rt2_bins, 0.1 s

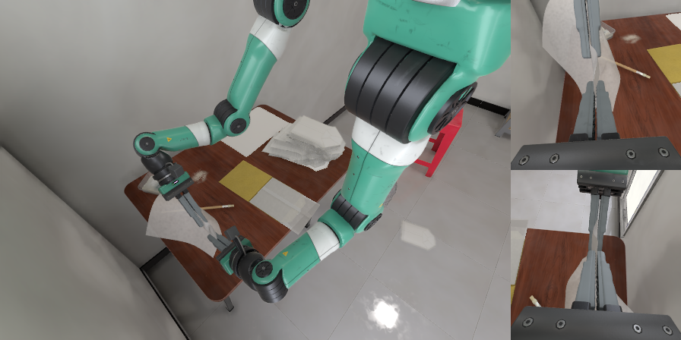R 291 36 879, -35 63 -70, 87 49 0, 2. L 270 71 840, 41 -76 -50, -88 -48 0, 2. Base. Camera 225 391 1456, -17 -64 -75, -96 28 -2

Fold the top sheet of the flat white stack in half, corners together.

0 128 128 128 128 128 128 173 128 128 128 128 128 128 238 128 128 128
